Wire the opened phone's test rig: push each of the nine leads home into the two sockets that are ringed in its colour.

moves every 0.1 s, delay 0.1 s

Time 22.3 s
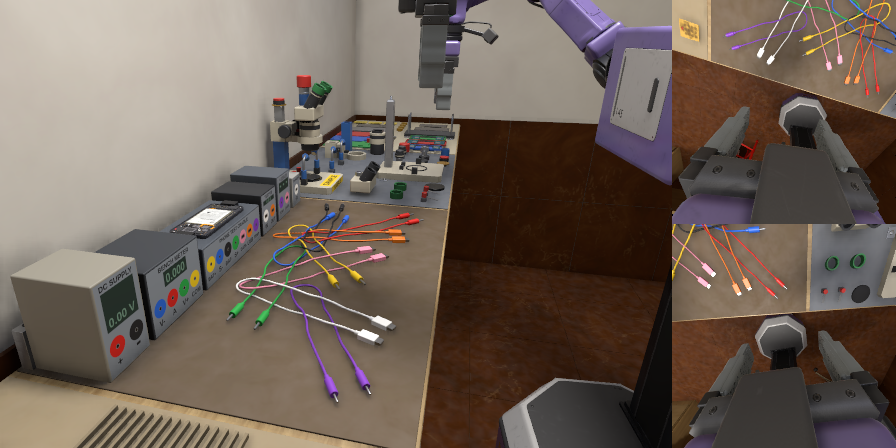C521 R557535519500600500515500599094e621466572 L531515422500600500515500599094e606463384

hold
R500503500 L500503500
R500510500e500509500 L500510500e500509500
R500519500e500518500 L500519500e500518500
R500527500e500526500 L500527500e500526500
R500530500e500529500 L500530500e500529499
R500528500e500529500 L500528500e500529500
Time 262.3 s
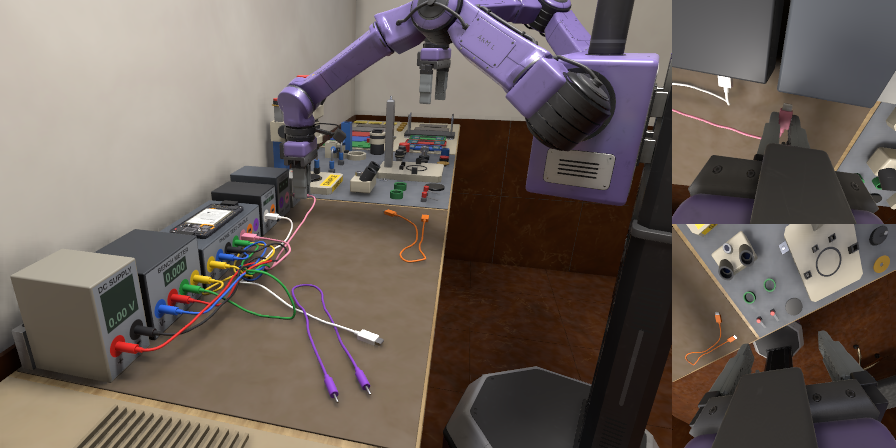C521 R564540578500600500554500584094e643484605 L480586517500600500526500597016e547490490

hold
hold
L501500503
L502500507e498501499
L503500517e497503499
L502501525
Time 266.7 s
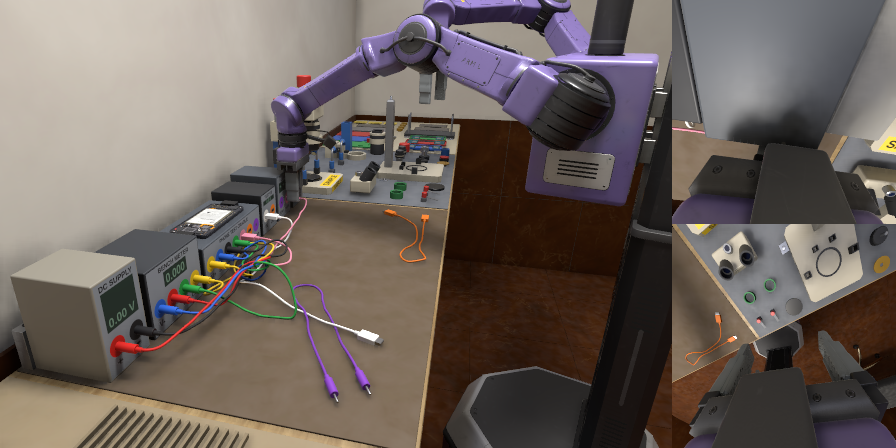C521 R564540578500600500554500584094e643484605 L474593530500600500525500597016e540503492

hold
hold
L500499500
L500496500
L501491500
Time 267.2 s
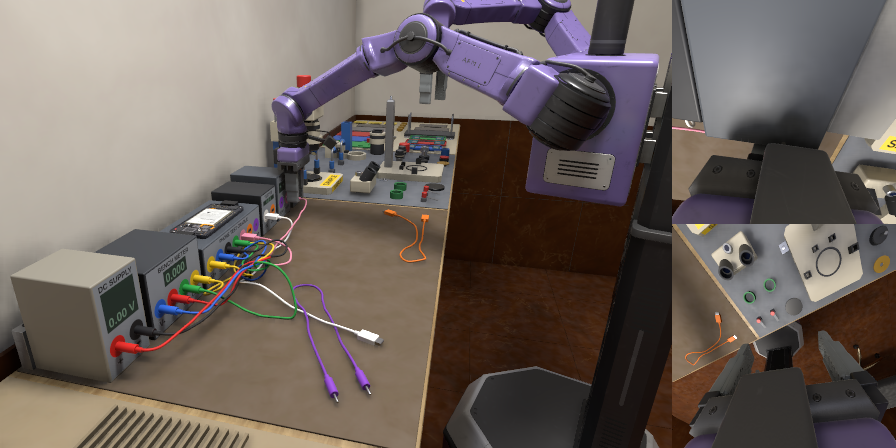C521 R564540578500600500554500584094e643484605 L474592530500600500526500597025e541503492

L505482499
L512475498500501500500
L524475497500504500500
L537480496500507500504e524460495
L553488497500513500500e526455490
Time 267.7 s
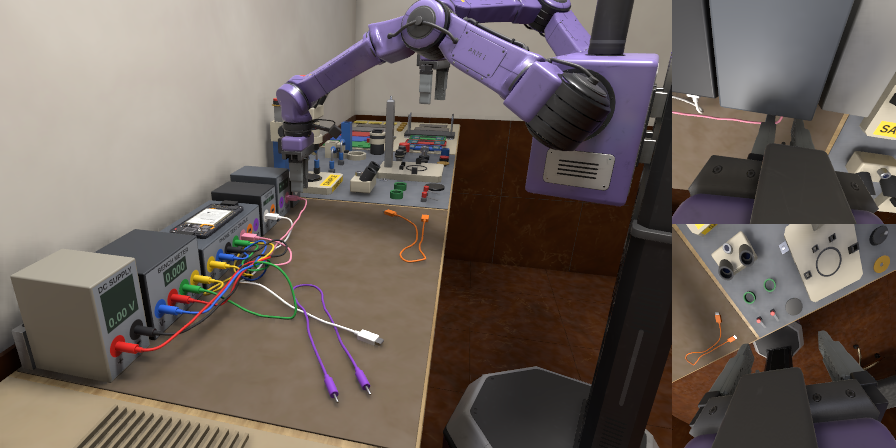C521 R564540578500600500554500584094e643484605 L480585529500600500528500596029e546493491

L565494498499518499500e527454484
L574498499499522499500e529457483
L578500500499524499500e531462485
L580502500500525499500e529466483
L579504500500525499500e528471486
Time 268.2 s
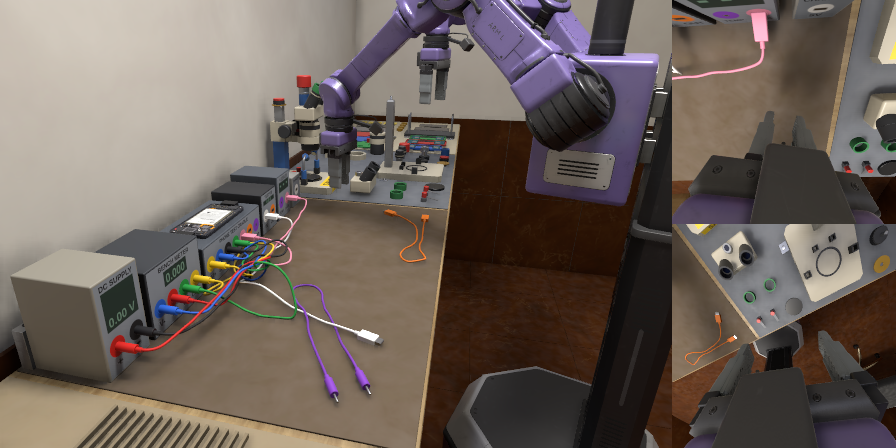C521 R564540578500600500554500584094e643484605 L508583529500600500553500585029e558477485

L574508499500524499500e524478489
L566511499499521499500e516485491
L549511499499516499500e508492493
L532509500500510499500
L516505500
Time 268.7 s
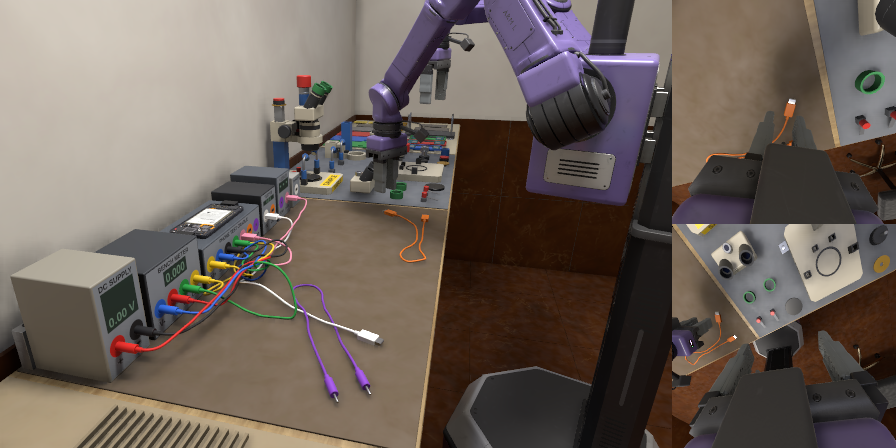C521 R564540578500600500554500584094e643484605 L531587528500600499574501567029e564470482

hold
hold
hold
hold
L501505500500500500495
L501513499
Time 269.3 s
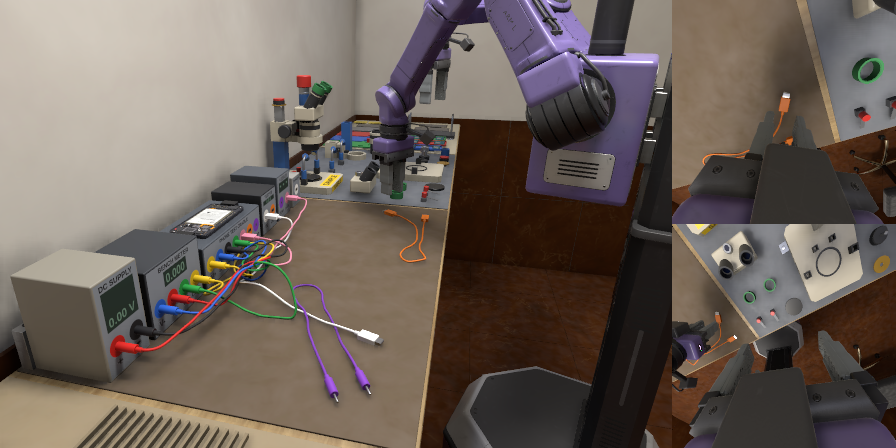C521 R564540578500600500554500584094e643484605 L533588528501600500575500566024e564470481

L502527498
L502538497500499501500
L502538498
L502530499
L501518500
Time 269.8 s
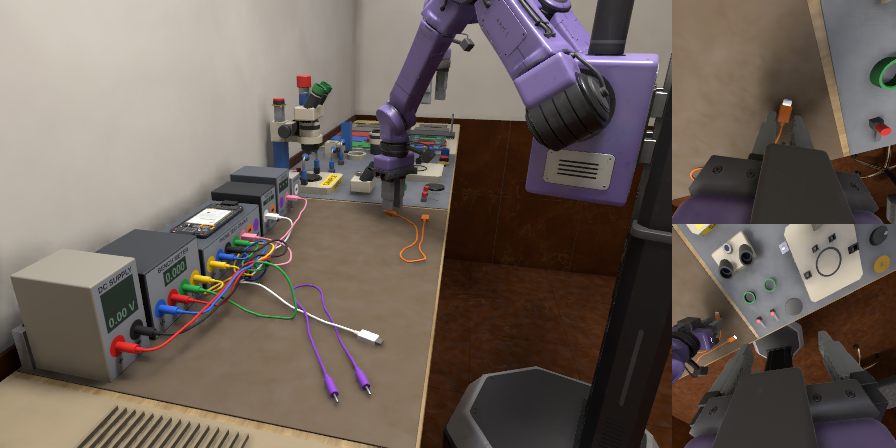C521 R564540578500600500554500584094e643484605 L534600528500600500574500567024e561476487

hold
hold
hold
hold
L500500500500500500476
hold
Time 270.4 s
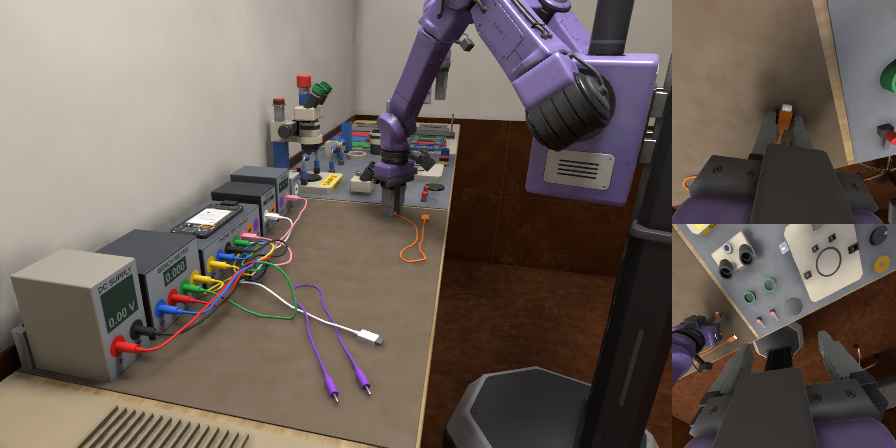C521 R564540578500600500554500584094e643484605 L534602528500600500574500567016e561477489

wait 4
L500494500
L500486500
L499470499
L496456496500499500500
L486451488500497499500
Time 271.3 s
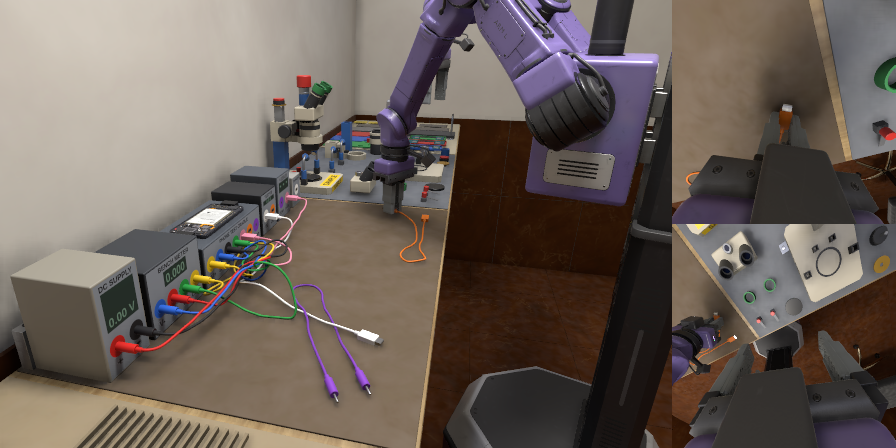C521 R564540578500600500554500584094e643484605 L534597527500600500574500567016e563473485

L474456478500493499500
L460471466500490499500
L449485457500487500500
L442495452499485500500
L439499450499484500500
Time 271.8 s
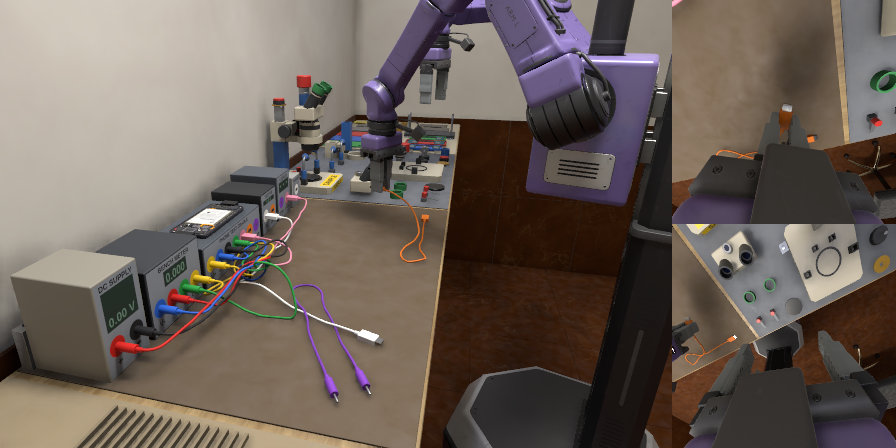C521 R564540578500600500554500584094e643484605 L521583517501600500566499575016e559468473

L438500449499484500500
L438500449500484501500
L438500448500484501500
L438500448500484501500
L438500448499484501500
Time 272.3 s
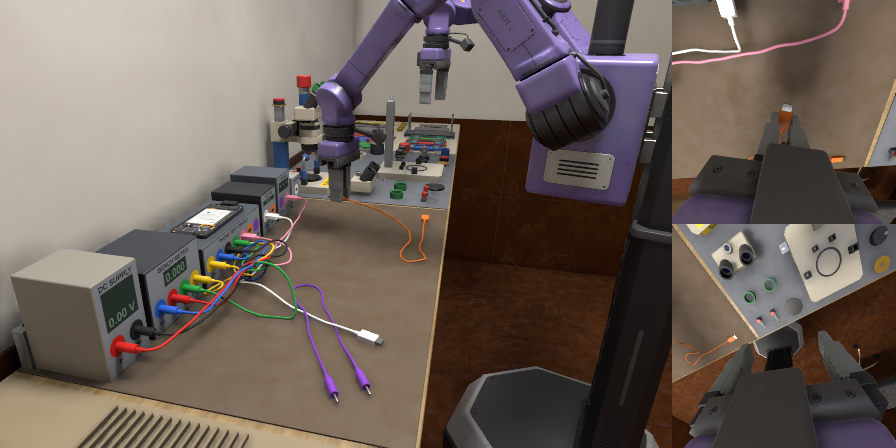C521 R564540578500600500554500584094e643484605 L497583497501600500548499588016e548472464

L438500449499484501500
L439500453499485501500
L441501459500487501500
L450504471500490501500
L460509483
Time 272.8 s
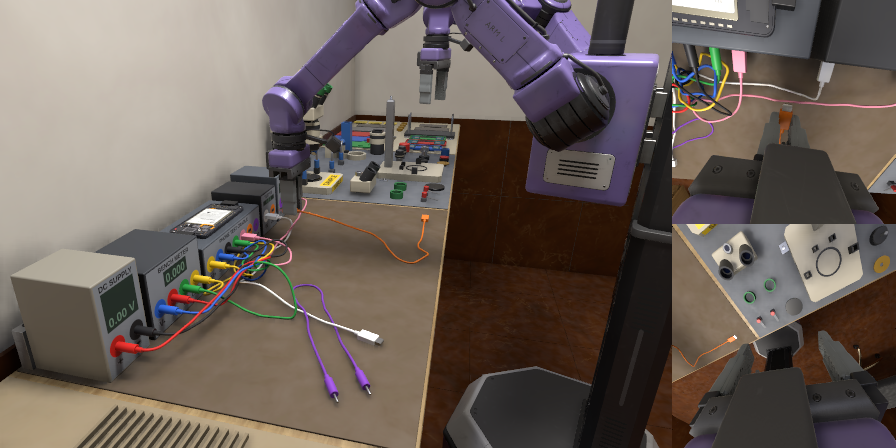C521 R564540578500600500554500584094e643484605 L472583479501600500530500596016e536481457

L475518493
L486525499
L494525501500499500500
L498519501
L499511501
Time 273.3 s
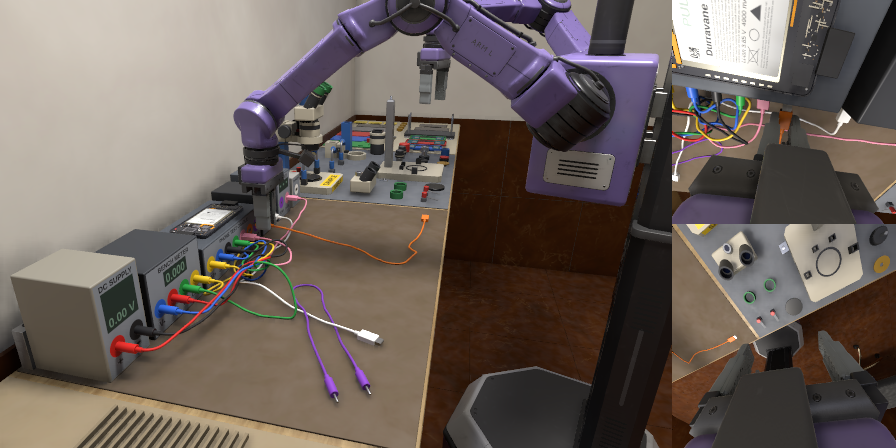C521 R564540578500600500554500584094e643484605 L464591476500600500526500597016e530489458

L500505501
hold
hold
hold
L497500501
L494500502
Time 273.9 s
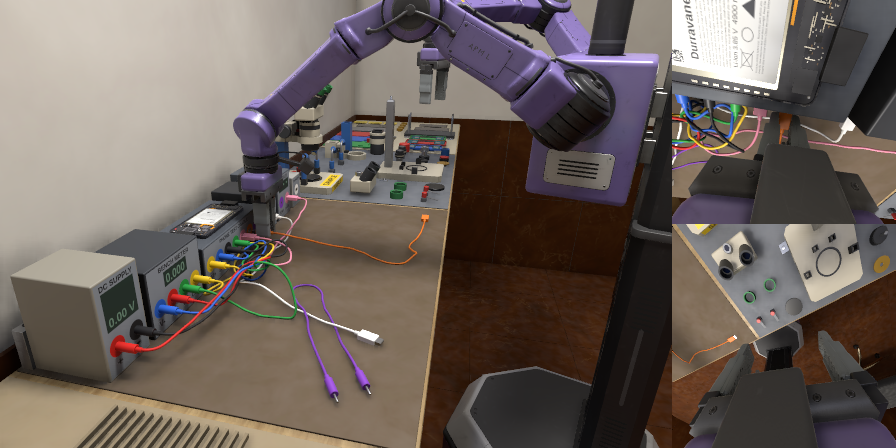C521 R564540578500600500554500584094e643484605 L464593476500600500525500597016e530490458

L491500502
L491500502
L493500501500500501500
hold
hold
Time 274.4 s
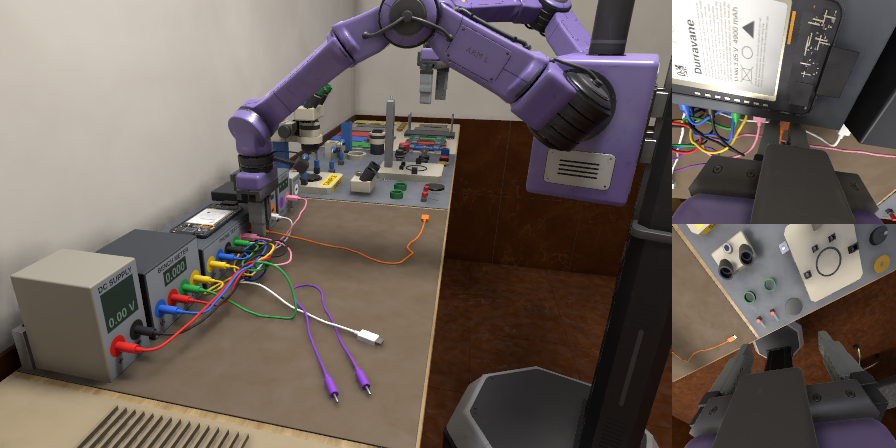C521 R564540578500600500554500584094e643484605 L461593477500600500526500597016e529492458

hold
L496500501
L494500502
L490500503
L487500503
L487500503
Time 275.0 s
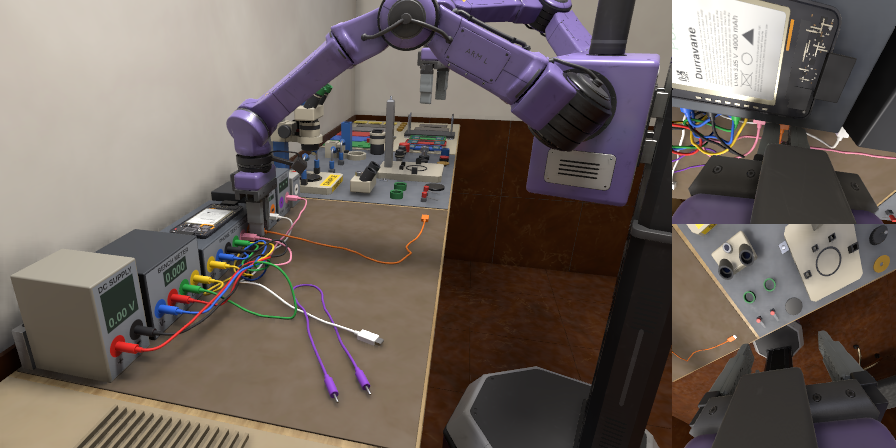C521 R564540578500600500554500584094e643484605 L460593477501600499526500597016e528494459

L489500503
hold
hold
L492501502
L495501501
L498501500
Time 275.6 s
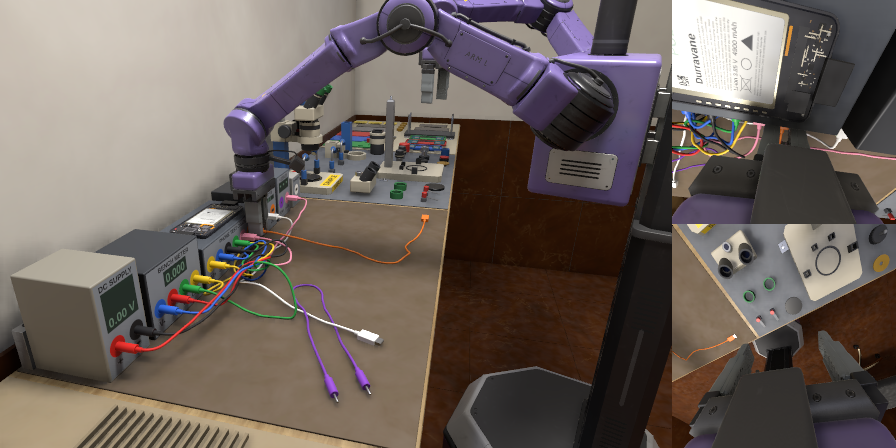C521 R565540578500600500554500584094e643484605 L460593477502600499526500597016e527494459

L500500500
L501500500
hold
hold
hold
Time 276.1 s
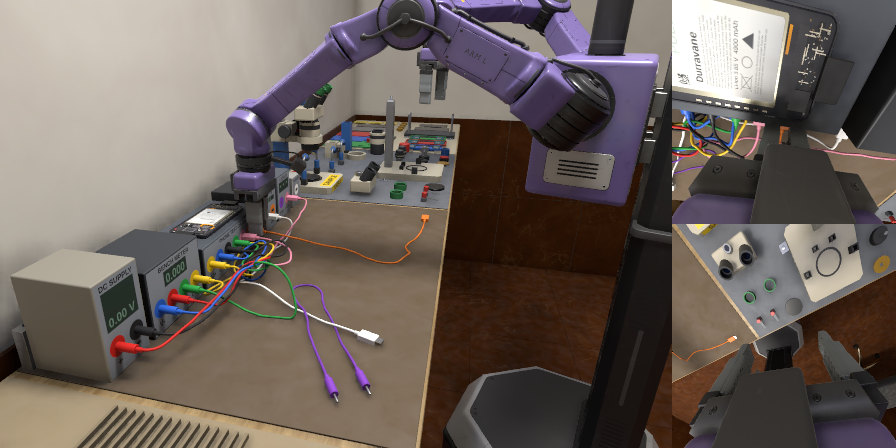C521 R564540578500600500554500584094e643484605 L460593477500600500526500597016e528492459

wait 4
L502500500
hold
hold
hold
L502500500500500499510
L502500500500500499509
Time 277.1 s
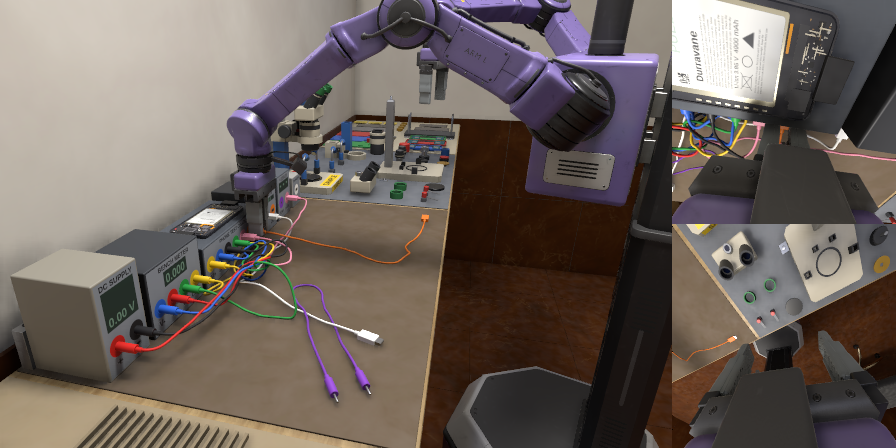C521 R564540578500600500554500584094e643484605 L460593477499600500525500597017e529492459

hold
hold
L500498499
L500494499
L503486499
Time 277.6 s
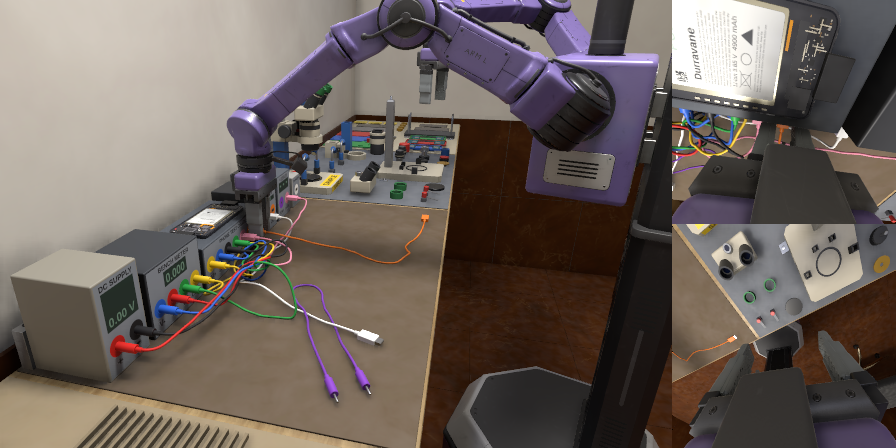C521 R564540578500600500554500584094e643484605 L460592477500600500525500597025e529492459

L508477499500501500500
L518473501500504500500
L531476505500509500500
L545484513500517500504
L558492523500525500500
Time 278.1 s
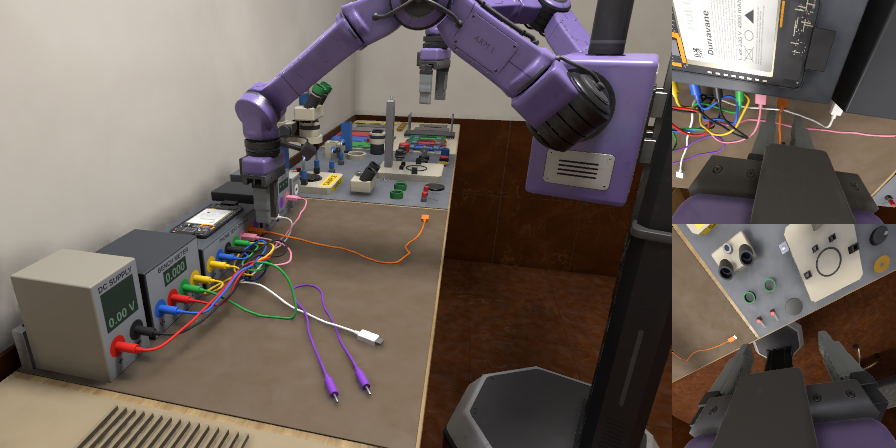C521 R564540578500600500554500584094e643484605 L468584478500600500533500594029e535482457

L567497531499531499500
L572499535499535499500
L574499536499537499500
L575500537500538499500
L575500537500538499500
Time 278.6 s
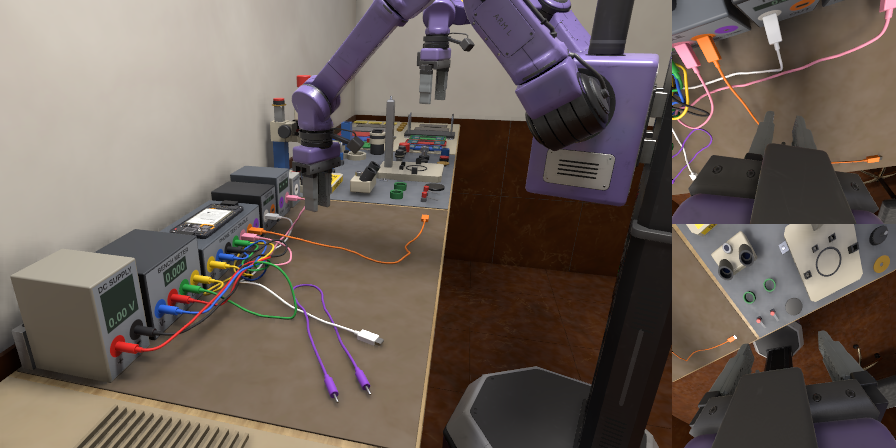C521 R564540578500600500554500584094e643484605 L496583491500600499571501570029e548470459

L576500537500538499500
L575500537500538499500
L575500538500538499500
L575501538500538499500
L575503538500538500500
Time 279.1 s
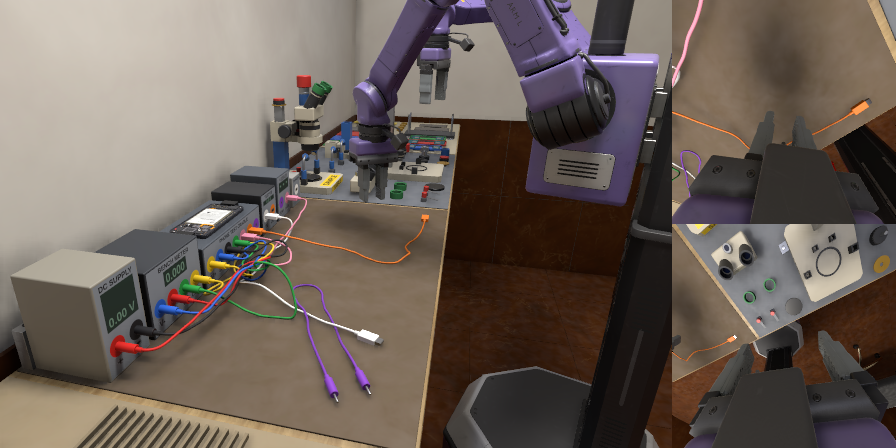C521 R564540578500600500554500584094e643484605 L525583506500600499597501526029e558465462

L573506536500537499500
L568510534500534499500
L557511528500528499500
L541510521500520499500
L524507513501512499500
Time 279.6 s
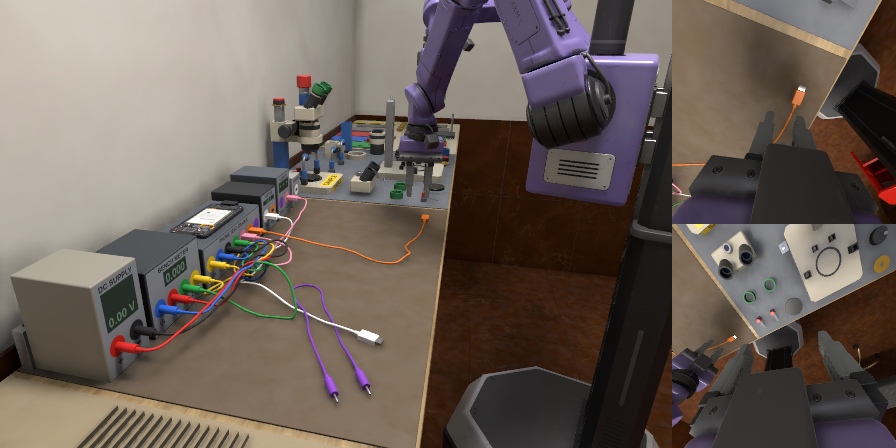C521 R564540578500600500554500584094e643484605 L550586517499600498598501483029e565464470

L511504507
hold
hold
L501500500
hold
L501501500500500500495
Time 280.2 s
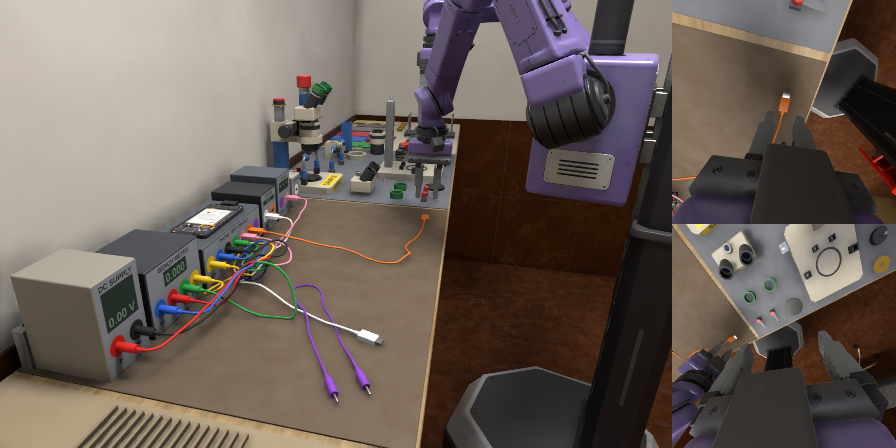C521 R564540578500600500554500584094e643484605 L553587519500600499597500478029e565465471

L500505499
L499513498500501500500
L499527497
L499538497
L499538497
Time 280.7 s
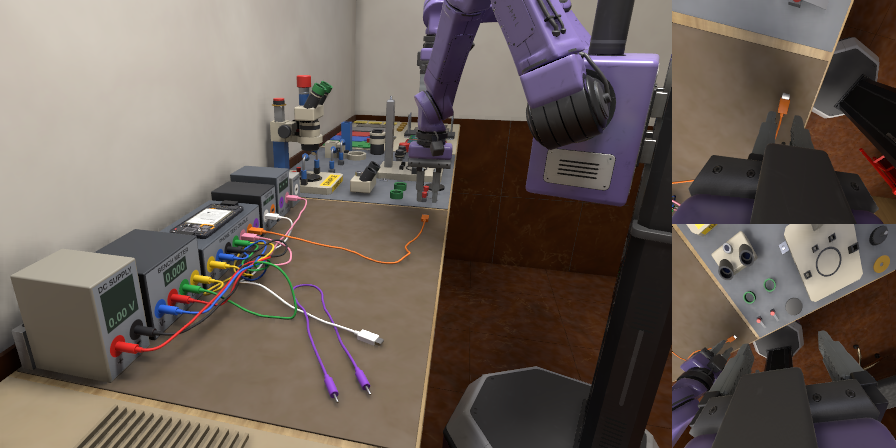C521 R564540578500600500554500584094e643484605 L553592519500600499597500477024e563468476

L500530498
L500517499
hold
hold
hold
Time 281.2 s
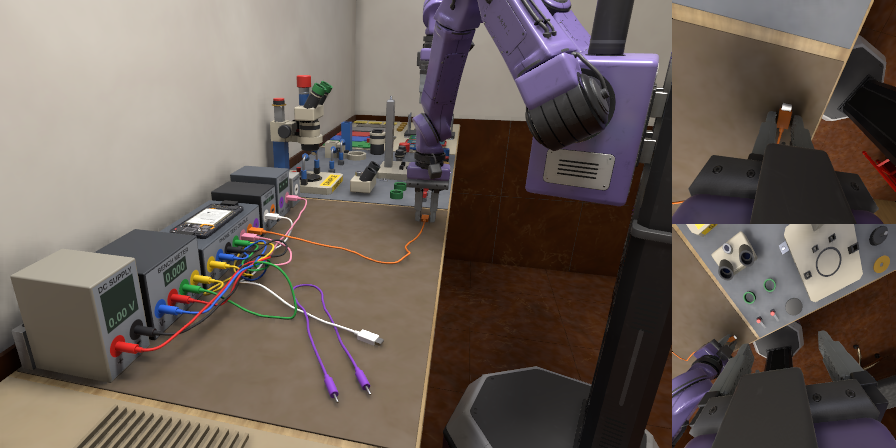C521 R564540578500600500554500584094e643484605 L553602518500600499597500477024e562472482

L500500500500501500476
hold
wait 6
L499500500
hold
hold
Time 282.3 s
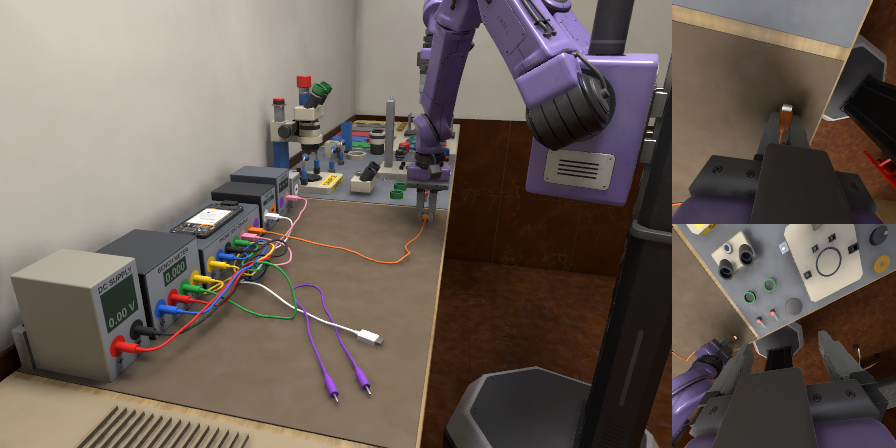C521 R564540578500600500554500584094e643484605 L553602518500600499597500476016e561472482

L500495500
L500487500500499500500
L498470500500498500500
L494456499500496500500
L480452496500488500500
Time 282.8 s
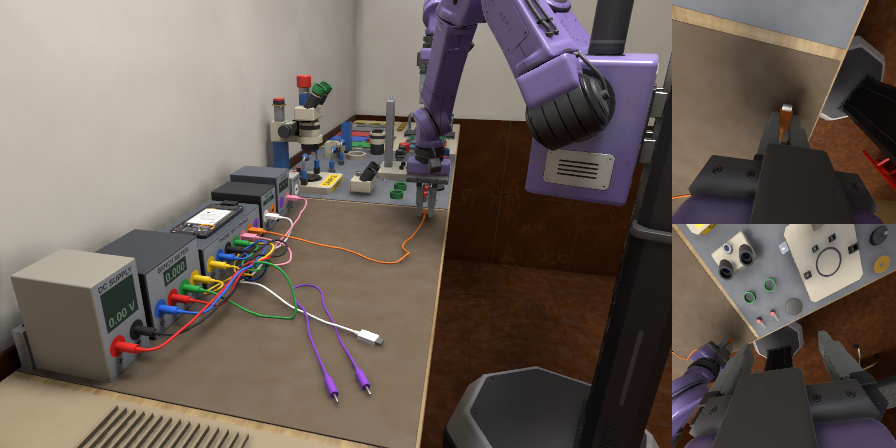C521 R564540578500600500554500584094e643484605 L552595518500600500597500478016e563468476

L463457493500478500500
L443471490500467500500
L429484488500459500500
L421494486500454500500
L418499484500452500500
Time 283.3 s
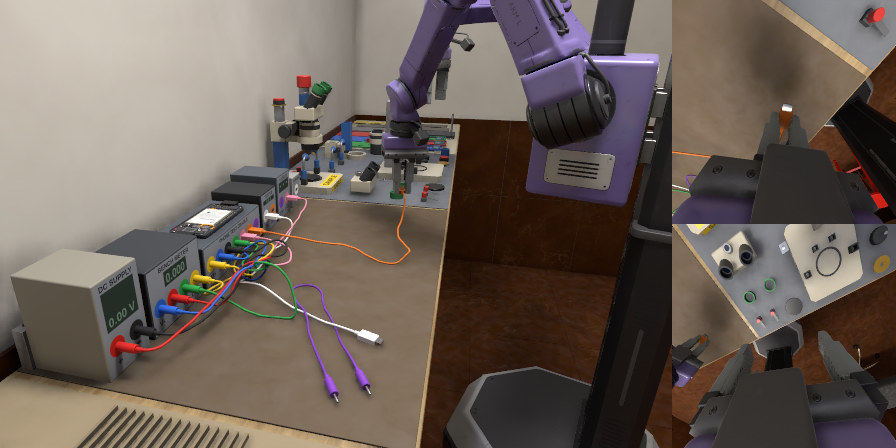C521 R564540578500600500554500584094e643484605 L528583514501600500596499526016e560465467

L417500484500451500500
L416500484500451501500
L416500484500450501500
L416500485500451501500
L417500486500453501500
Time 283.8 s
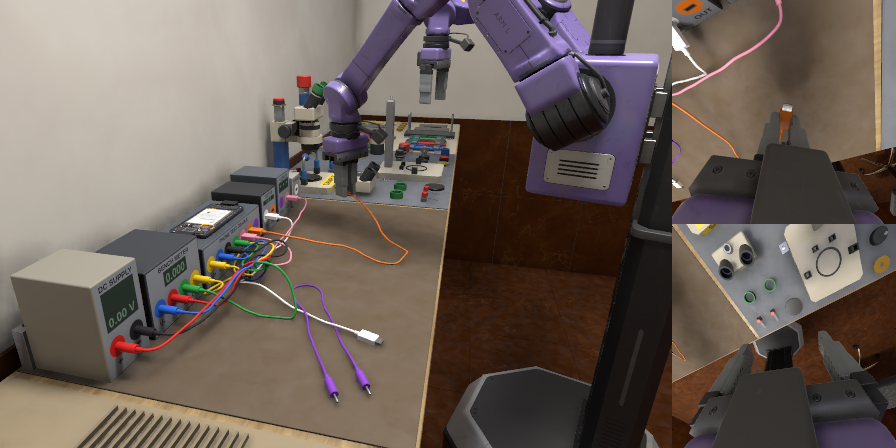C521 R564540578500600500554500584094e643484605 L498583509501600500564499577016e549473470

L421501489500458501500
L433504493499468501500
L449509498500479501500
L468518501500489501500
L483525502
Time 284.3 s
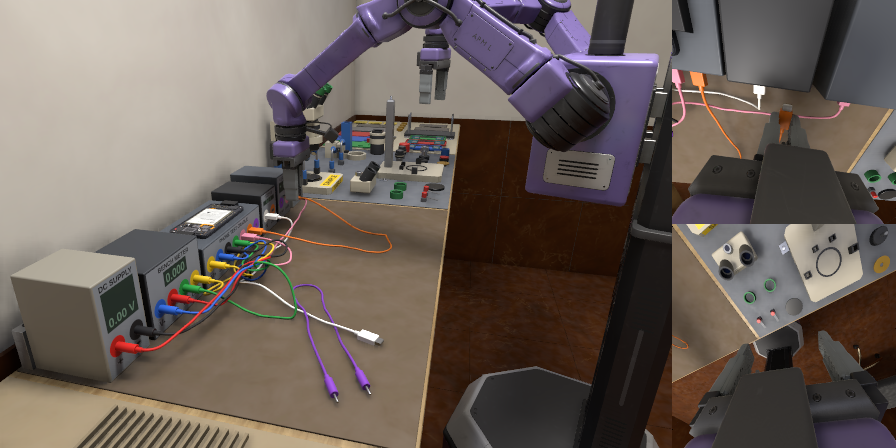C521 R564540578500600500554500584094e643484605 L473585506501600500527500596016e537487473

L493526501
L498520501
L500511501500500501500
L501505501
hold
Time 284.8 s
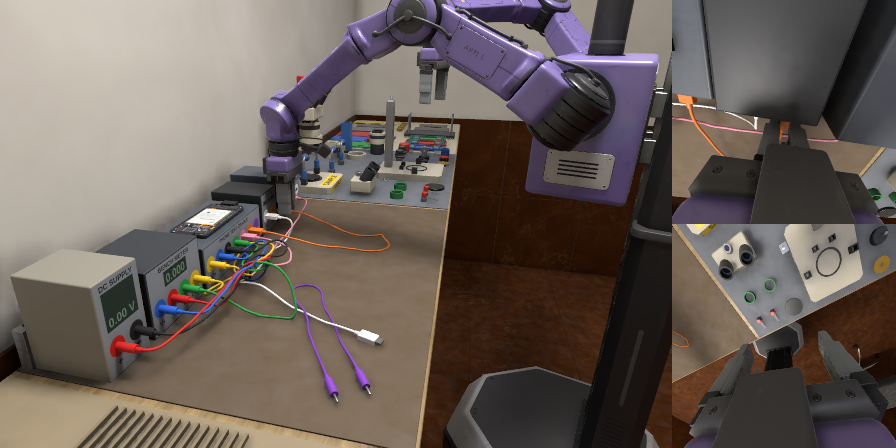C521 R564540578500600500554500584094e643484605 L472592506500600500526500597016e535492475

hold
L500500500
hold
L498500500
L495500501
L493500502
L491500502
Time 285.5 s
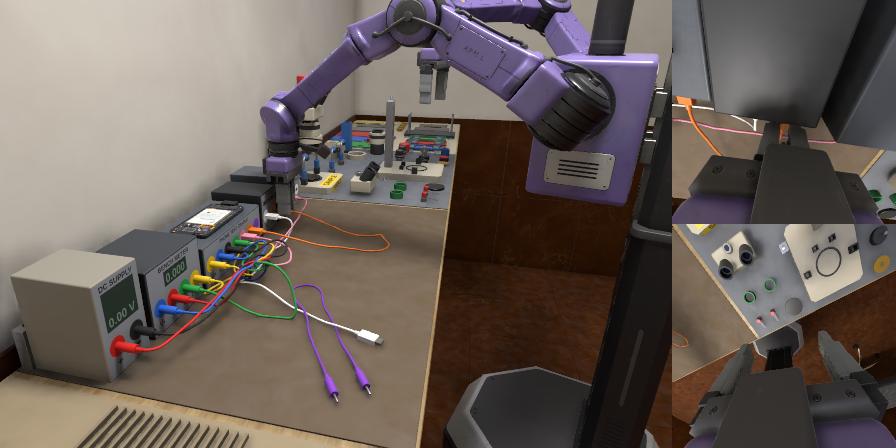C521 R564540578500600500554500584094e643484605 L471592507500600500526500597016e534493475

L492500502
hold
hold
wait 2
L495500501
L492500502
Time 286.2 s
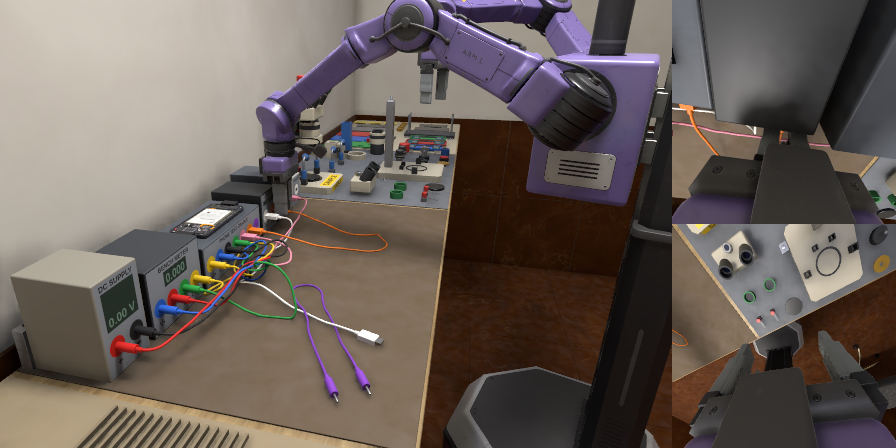C521 R564540578500600500554500584094e643484605 L469592507501600500526500597016e533495475

L488500503
L485500504
L485500504
L486500504
hold
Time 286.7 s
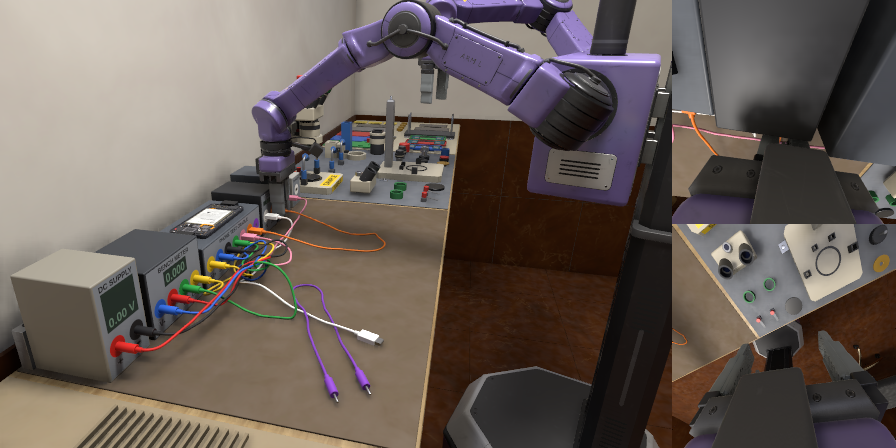C521 R565540578500600500554500584094e643484605 L468592507502600499526500597016e532498475

L489500503
L491501502
L495501501
L498501501
L500500500
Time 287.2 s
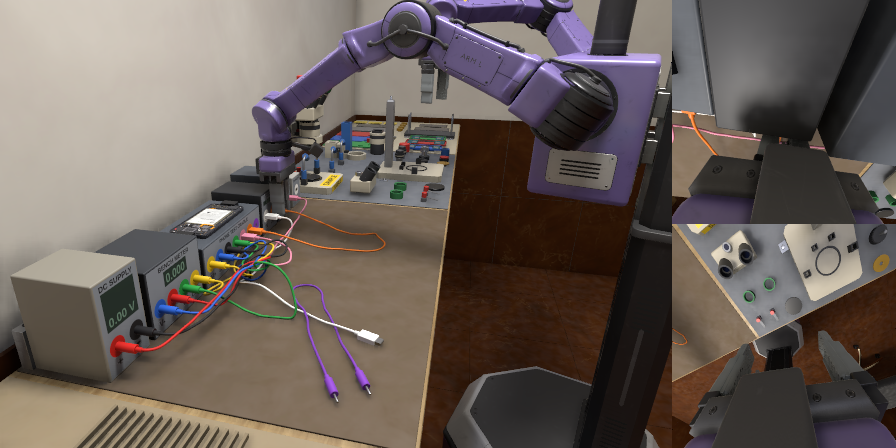C521 R564540578500600500554500584094e643484605 L468592507501600500526500597016e532497475

L501500500
hold
hold
hold
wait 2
L501500500500500500510
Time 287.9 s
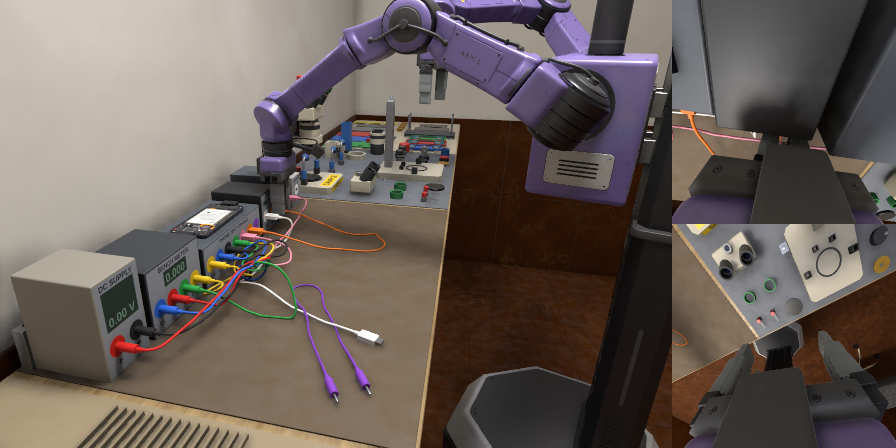C521 R564540578500600500554500584094e643484605 L468592507500600500526500597016e533495475

L501500500500500500509
hold
hold
L500498500
L500495500
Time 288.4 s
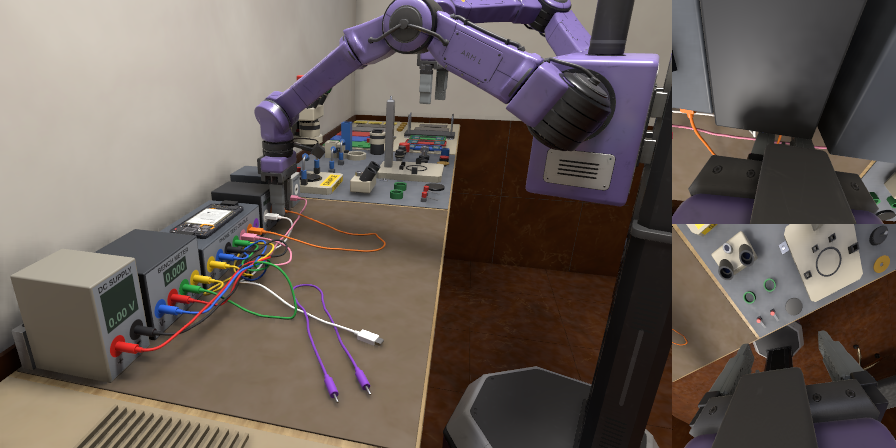C521 R564540578500600500554500584094e643484605 L468592507500600500526500597025e533495475

L503487499
L507478497
L513474490500497500500
L518477478500492500500
L522484462500484500497
